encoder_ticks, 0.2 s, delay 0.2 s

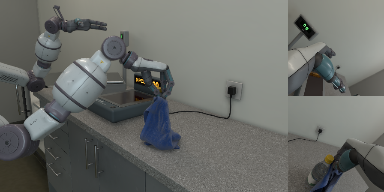R joints 86 26 -9 83 18 -81 12, 972 -400 202, 33 -5 -94, 93 -16 34, 0, tips 23 47 154, 30 65 156, 6 61 152. L joints 84 38 -15 120 -134 66 -74, 778 162 448, 47 -88 -11, -88 -47 0, 119, tips 21 13 152, 30 -130 154, 6 -130 154. Torso joints 398. Camera 644 -1240 446, 28 92 -27, 96 -29 2
3030,2344,1942,2997,2255,1131,2188,0,23,47,154,30,65,156,6,61,152,2999,2483,1879,3411,522,2803,1211,119,21,13,152,30,-130,154,6,-130,154,398

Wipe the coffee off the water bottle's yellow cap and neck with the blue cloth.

3023,2343,1942,2986,2252,1150,2186,0,26,81,138,28,39,143,6,57,149,2999,2483,1879,3412,522,2804,1211,119,21,13,152,30,-130,154,6,-130,154,398
